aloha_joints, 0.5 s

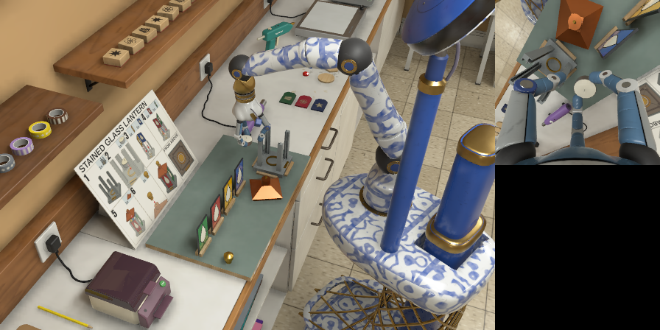R joints -35 22 -11 93 2 71 -13, 457 193 174, -8 -8 -99, 79 61 -11, 42, tips 0 -29 146, 25 14 147, -25 15 147. Torso joints 527. Base. Camera -512 1144 1230, 54 -53 -65, -69 -72 0
[-0.613, 0.382, -0.185, 1.627, 0.034, 1.243, -0.234, 0.29, 0.000, -0.029, 0.146, 0.025, 0.014, 0.147, -0.025, 0.015, 0.147, 0.527, 0.000, 0.000, 0.000]

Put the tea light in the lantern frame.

[-0.522, 0.158, -0.268, 1.878, 0.032, 1.176, -0.177, 0.27, 0.000, -0.028, 0.147, 0.022, 0.015, 0.146, -0.022, 0.014, 0.146, 0.527, 0.000, 0.000, 0.000]
